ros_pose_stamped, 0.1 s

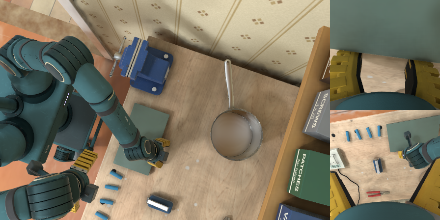R 459 -74 1265, 0 0 -100, 0 100 0, 87. L 623 27 901, 39 0 -92, 0 100 0, 55. Camera 618 101 1985, -3 7 -100, 94 34 -1
right_pose: {position: {x: 0.4591, y: -0.0741, z: 1.2647}, orientation: {x: 0.000, y: -1.000, z: 0.000, w: 0.000}}
right_gripper: {position: 0.0870}
left_pose: {position: {x: 0.6226, y: 0.0266, z: 0.9014}, orientation: {x: -0.002, y: 0.980, z: 0.000, w: 0.200}}
left_gripper: {position: 0.0550}

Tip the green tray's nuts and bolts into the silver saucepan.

right_pose: {position: {x: 0.4588, y: -0.0740, z: 1.2649}, orientation: {x: 0.000, y: -1.000, z: 0.000, w: 0.000}}
left_pose: {position: {x: 0.5930, y: 0.0290, z: 0.9008}, orientation: {x: -0.003, y: 0.980, z: 0.000, w: 0.198}}
left_gripper: {position: 0.0532}
